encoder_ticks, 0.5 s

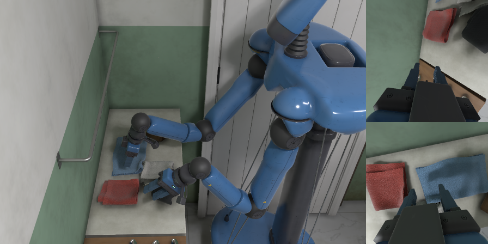R joints -23 37 85 -13 -108 18, 642 -32 866, 29 -10 -95, -3 -99 10, 59. L joints 6 4 139 10 -93 -93, 534 227 936, 76 -9 -64, -64 0 -77, 39. Torso joints 543. Base. Camera 475 1187 2014, -4 -79 -62, -100 4 2
1791,2473,3012,1905,819,2254,59,2118,2098,3624,2160,986,987,39,543,0,0,2048

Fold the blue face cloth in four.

1807,2476,2916,1932,865,2233,59,2119,2098,3624,2160,986,987,39,543,0,0,2048
